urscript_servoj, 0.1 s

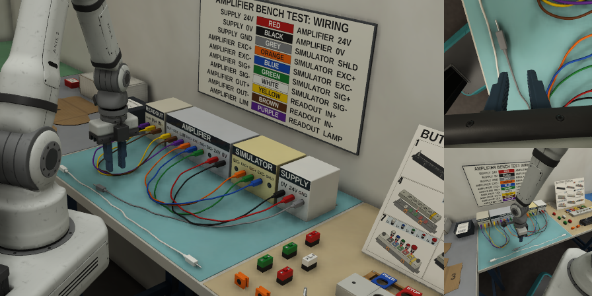R joints -4 20 135 -1 25 -55, 422 25 82, 0 0 -100, 87 -50 0, 24. Torso joints 539. Base. Camera -719 -658 700, 86 31 -40, 35 -94 4
servoj([-0.0728, 0.3437, 2.3562, -0.0103, 0.4414, -0.9643])
rq_move(200)
set_torso([0.539])
set_base([0.000, 0.000, 0.0000])

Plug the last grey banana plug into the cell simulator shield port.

servoj([-0.1601, 0.3839, 2.3611, -0.0019, 0.3952, -1.0069])
